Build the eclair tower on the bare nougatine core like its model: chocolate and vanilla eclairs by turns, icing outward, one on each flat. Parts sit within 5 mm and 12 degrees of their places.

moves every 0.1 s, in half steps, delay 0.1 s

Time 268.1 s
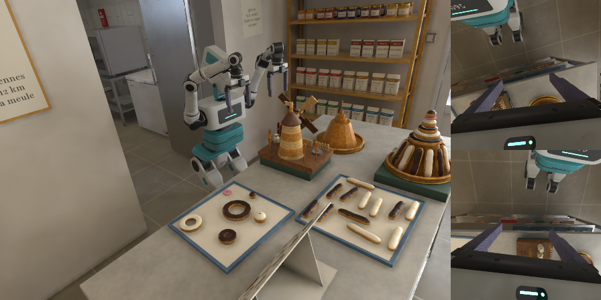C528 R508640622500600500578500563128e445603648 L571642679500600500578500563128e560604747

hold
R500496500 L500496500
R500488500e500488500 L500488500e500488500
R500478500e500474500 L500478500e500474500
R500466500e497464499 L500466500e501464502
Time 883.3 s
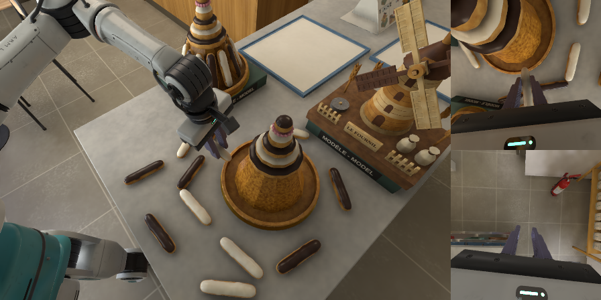C558 R502577160514597478416500446032e429529138 L490632331511599510431515429024e423555368

L497492478516566513500
L498490479519566511500e525482476
L500490481520566508500e519478478
L500490481519568507500
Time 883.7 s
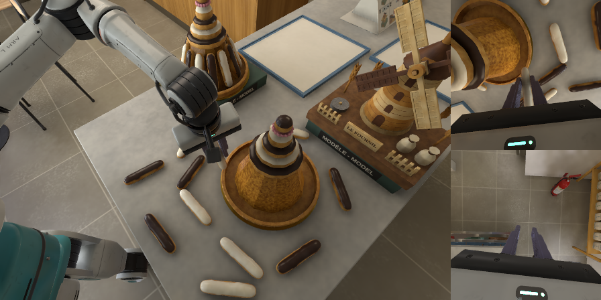C558 R502577160514597478416500446032e429529138 L489630327509598519405513473024e429552363

L502490482519568504500
L504488481518568502500
L504490481519568500500
L504492481519568497500
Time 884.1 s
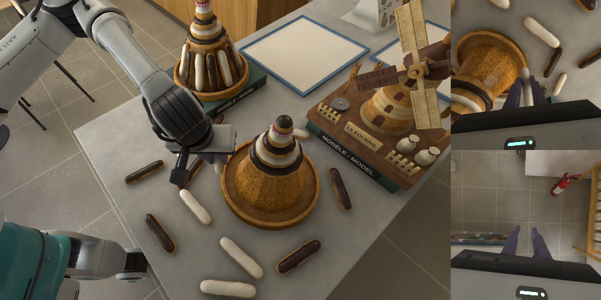C558 R502577160514597478416500446032e429529138 L490627323518595526404511526024e430550361

L506494479518568495500e491490504
L507494478517568493500
L509496477515568490500
L509502477514566488500
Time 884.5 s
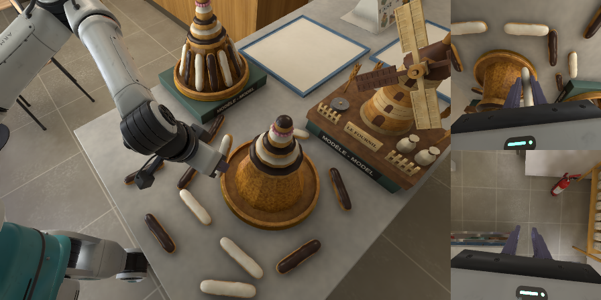C558 R502577160514597478416500446032e429529138 L491626318536590525431508572024e427549364

L512506478511560488500
L514514481508552487500
L516524487506538491500
L516532495504526495500e494514509
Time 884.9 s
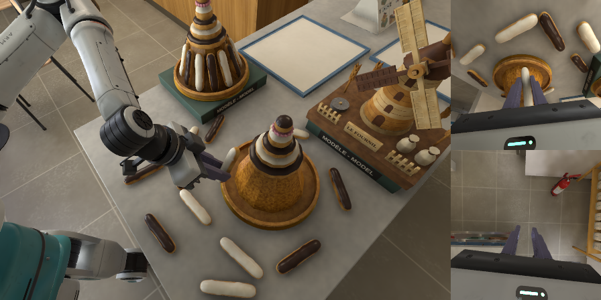C558 R502577160514597478416500446032e429529138 L494628313553584513467506594024e422554368

L511520498
L502506499499504498500
L500500500
hold
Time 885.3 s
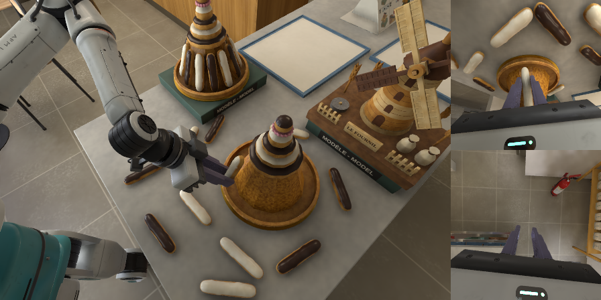C558 R502577160514597478416500446032e429529138 L495632313555583509476506597024e422555369

hold
hold
L511514502
L519530504
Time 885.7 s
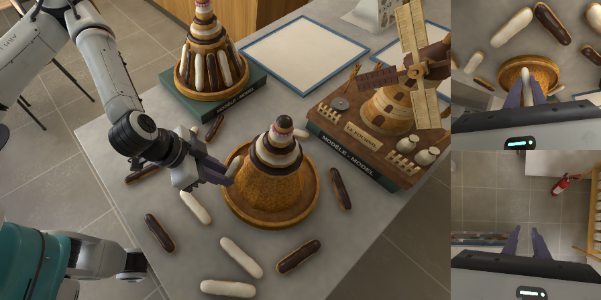C558 R502577160514597478416500446032e429529138 L496633313555583509476506597024e422555369

L519536504
L517530503
L511520502
L507512503
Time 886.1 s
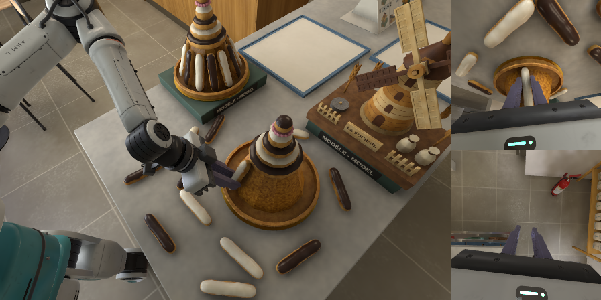C558 R502577160514597478416500446032e429529138 L500640314555583509476506597024e425558368

L504506502
L503504501500500500510
L502504499500500500507
hold
hold
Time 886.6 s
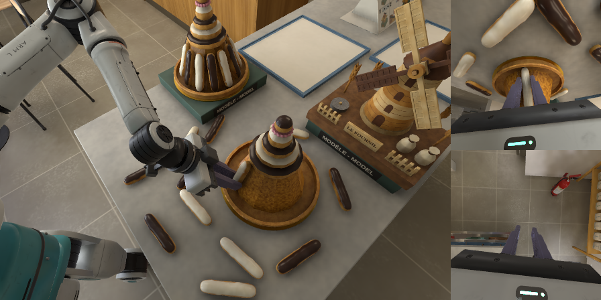C558 R502577160514597478416500446032e429529138 L500640314556583509476506597024e425558367

hold
hold
hold
hold
hold
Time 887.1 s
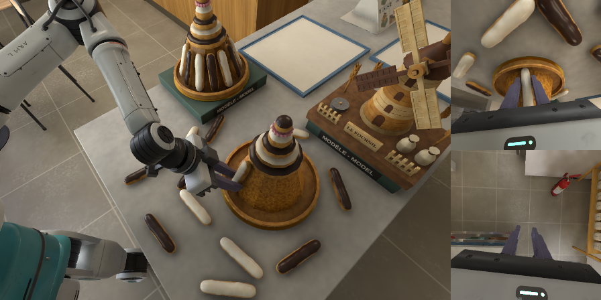C558 R502577160514597478416500446032e429529138 L501641314555583509476506597031e426558367

hold
L489482498
L478466495
L461452495499498503500
L443450497498496511500
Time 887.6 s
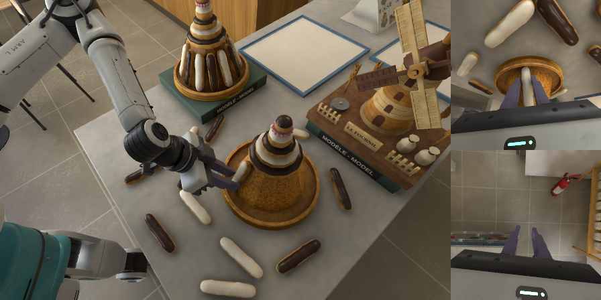C558 R502577160514597478416500446032e429529138 L497636313555583509476506597031e422556369

L420482510492492532500e465480516
L398520524487488552506e467490515
L387538529483486564500e471506517
L383538527479486566500
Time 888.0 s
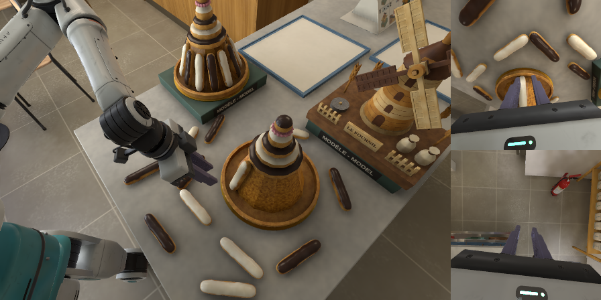C558 R502577160514597478416500446032e429529138 L478634316530595506468505595031e415554373

L381526523476488566500
L381510523475488567500
L386496523472488566500
L390488522471486565500
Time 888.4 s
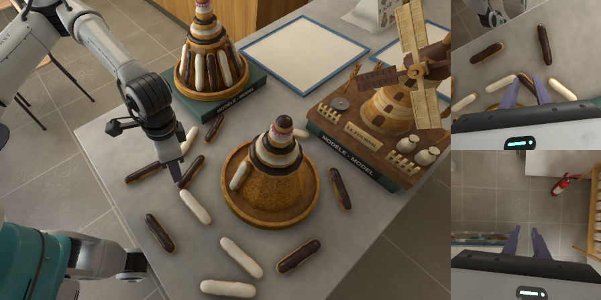C558 R502577160514597478416500446032e429529138 L453638322482598489457503590037e408561378

L402492522472488559500e482522509
L417502519477490552500e486516507
L440518511484492537500e493518504
L462528504490494521500e495522503
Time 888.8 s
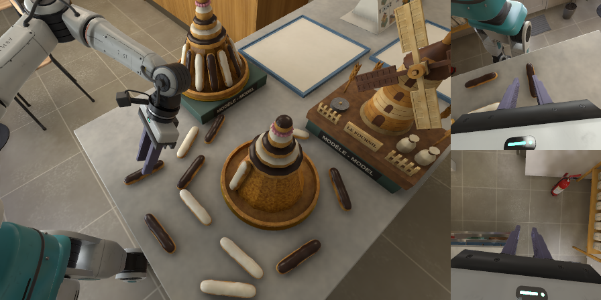C558 R502577160514597478416500446032e429529138 L433638326448579468449501586037e404565380

L481522500497498509500e503516501
L493508500e504508499
Le502496499
hold
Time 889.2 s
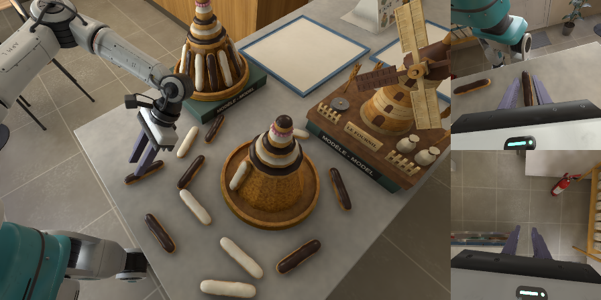C558 R502577160514597478416500446032e429529138 L430641326443574465448500585037e404567380

L502500499500500500500
hold
hold
hold
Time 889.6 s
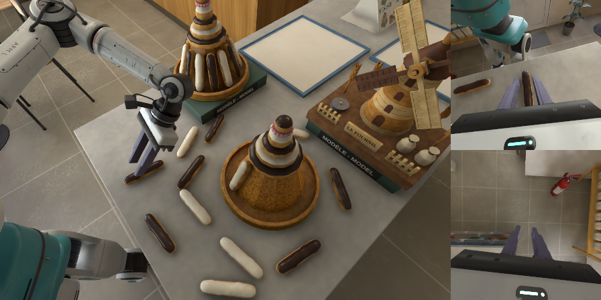C558 R502577160514597478416500446032e429529138 L430641326443574465448500585037e404567380

L495518496500498500500
L490534492
L490536492500498500500e495518503
L494528494500498500496e495516503
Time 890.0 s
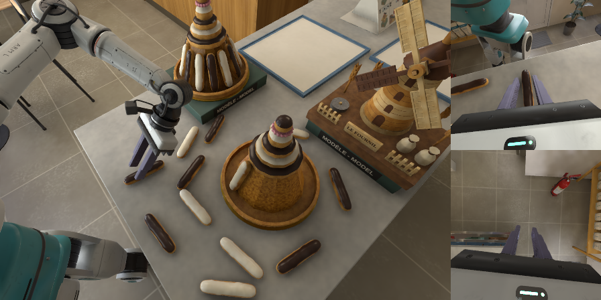C558 R502577160514597478416500446032e429529138 L428647325443574464447500585037e404569380

L496520498e497510502
L499512498
L500506500500500500496
hold
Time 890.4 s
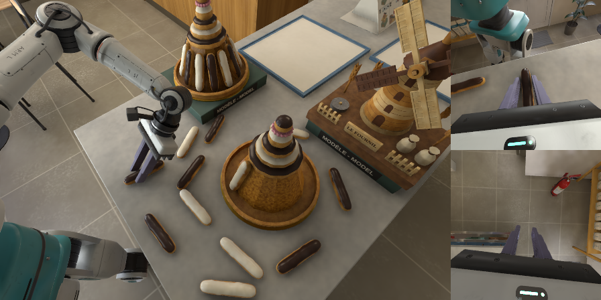C558 R502577160514597478416500446032e429529138 L428650324443574464446500584030e404570380

L500502500500500500496
hold
hold
L500502500500500500496
hold
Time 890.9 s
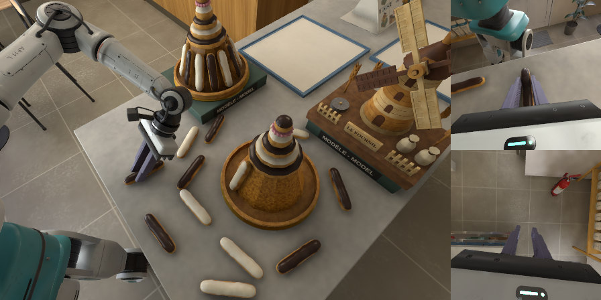C558 R502577160514597478416500446032e429529138 L428650324443574464446500584026e404570380

L500502500500500500496
hold
L500502500500500500496
L500498500
L500484500
L501466502501502497500
L508448502503506493496
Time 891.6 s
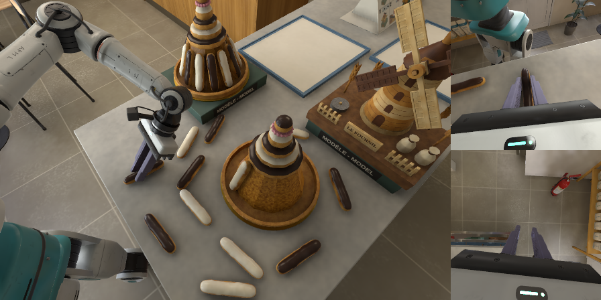C558 R502577160514597478416500446032e429529138 L428647325443574464446500584024e403570380

L522438505508510490500
L550454510514522478500
L579478515521534462500
L595494514521540455500e543466481
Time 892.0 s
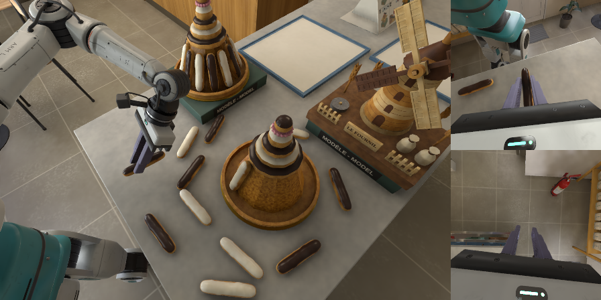C558 R502577160514597478416500446032e429529138 L436637326451584477457499590024e407565379

L600496513518540452500e532468483
L603490514515538450500
L605480510511536447500
L603472506508538447500
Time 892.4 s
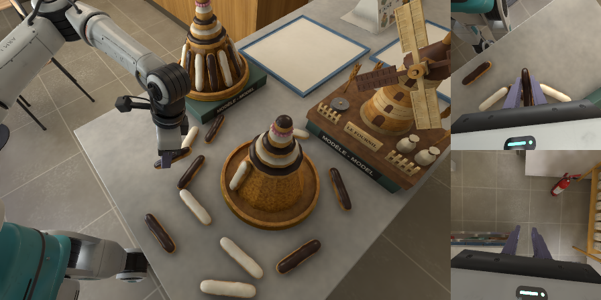C558 R502577160514597478416500446032e429529138 L458635329481598499485498599024e412560376

L599466504502538446500
L598466503500538445500
L597470501496538447500e467510515
L589486496496534455500e473514513
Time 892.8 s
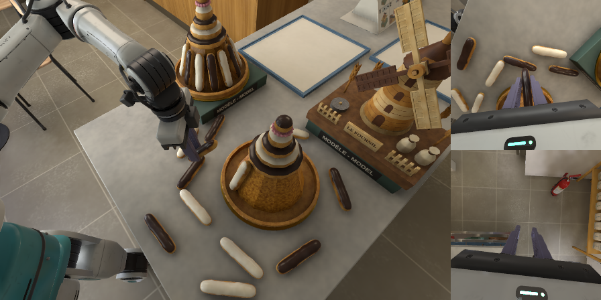C558 R502577160514597478416500446032e429529138 L480628329522598501513496599024e407561378

L578504494495528463500e479514509
L556522494495518474500
L537528495496508486500
L517522496
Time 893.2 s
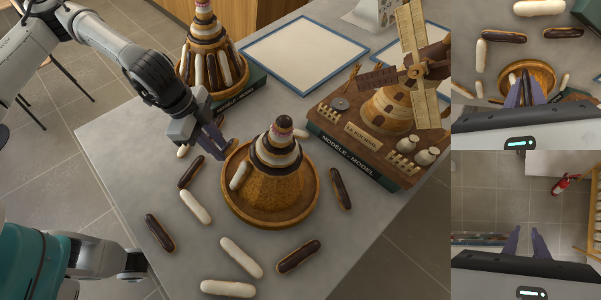C558 R502577160514597478416500446032e429529138 L495630328544590491530495595024e405564379

L504508499
L500502500500500500500
L498500501
hold
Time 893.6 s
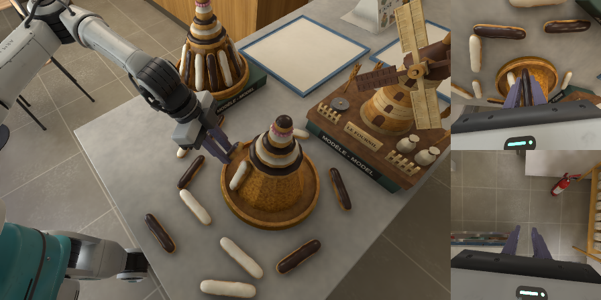C558 R502577160514597478416500446032e429529138 L496632328545589490531495595024e406564379

hold
hold
L509516496
L516530492
L517534493
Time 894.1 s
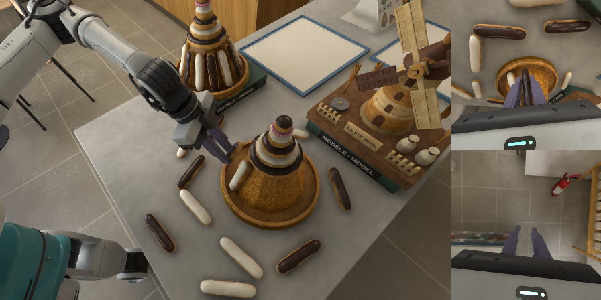C558 R502577160514597478416500446032e429529138 L497634327544589490531495595024e408565378

L514530496
L511522498
L508514497
L505506497
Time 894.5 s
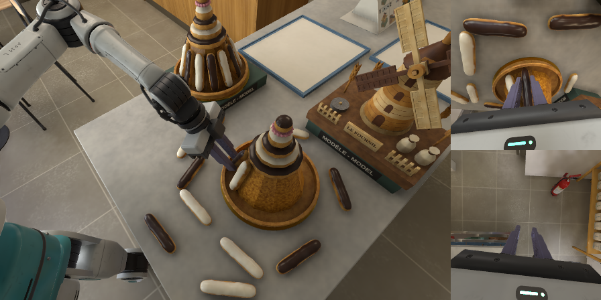C558 R502577160514597478416500446032e429529138 L500640327545589490531495595024e411566377

L502504499500500500510
L500502500500500500508
hold
hold
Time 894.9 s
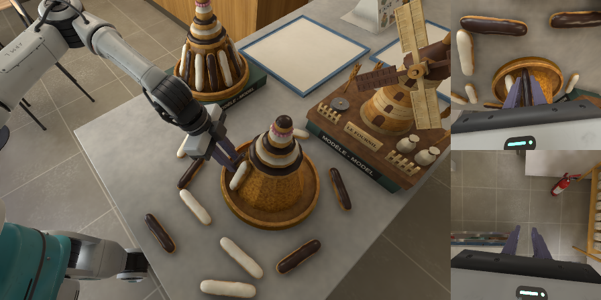C558 R502577160514597478416500446032e429529138 L500640326545589490531495595034e411566377

hold
hold
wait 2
L500500500500500500496
hold
